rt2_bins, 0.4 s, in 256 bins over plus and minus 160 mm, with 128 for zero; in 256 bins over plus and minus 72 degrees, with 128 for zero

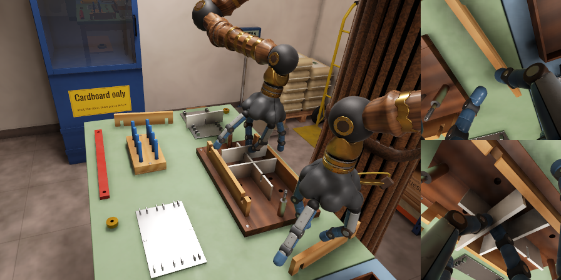R 401 12 941, 21 -2 -98, 2 100 -1, 0, tips 0 -10 177, 115 0 177, 0 8 178, -116 0 177. L 411 359 941, 0 -1 -100, -38 92 -1, 24, tips 0 22 178, 146 0 157, 0 -22 178, -144 0 159. Base. Camera 829 722 1475, -32 -78 -53, -94 35 5

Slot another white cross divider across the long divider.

0 128 127 127 129 128 128 255 128 128 128 128 128 128 128 128 128 128 128 128 128 128 128 128 128 128 224 128 128 128 128 128 128 128 128 128 128 128 128 128 128 128
